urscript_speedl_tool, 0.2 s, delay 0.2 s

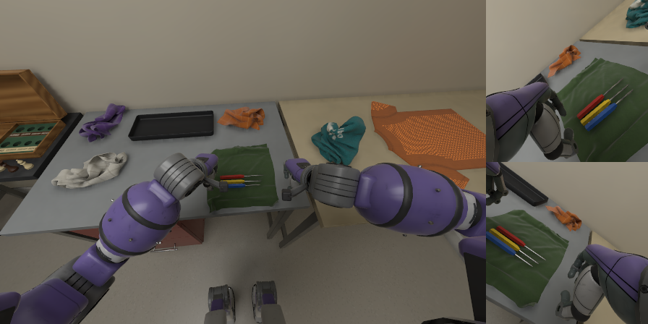R 143 460 238, 0 100 0, -8 0 100, 15, tips 17 26 107, 17 67 107, 6 44 74, -10 40 66. L -96 465 260, 0 100 0, -9 0 -100, 14, tips 17 -26 106, 17 -68 108, 6 -44 74, -10 -40 66. Base. Head -5 55. Camera 1342, 0 82 58, 100 0 0

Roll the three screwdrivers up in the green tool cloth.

speedl(in_tool([0.000, 0.000, 0.000, 0.00, 0.00, 0.00]), a=5) # right
rq_move(216) # right
set_thumb([0.000, 0.000, 0.000]) # right
set_index([0.000, 0.000, 0.000]) # right
set_middle([0.000, 0.000, 0.000]) # right
set_ring([0.000, 0.000, 0.000]) # right
speedl(in_tool([-0.087, 0.099, -0.007, -0.03, 0.00, 0.33]), a=5) # left
rq_move(219) # left
set_thumb([0.000, 0.000, 0.000]) # left
set_index([0.000, 0.000, 0.000]) # left
set_middle([0.000, 0.000, 0.000]) # left
set_ring([0.000, 0.000, 0.000]) # left
set_base([0.000, 0.000, 0.00])
set_head([0.00, 0.00])
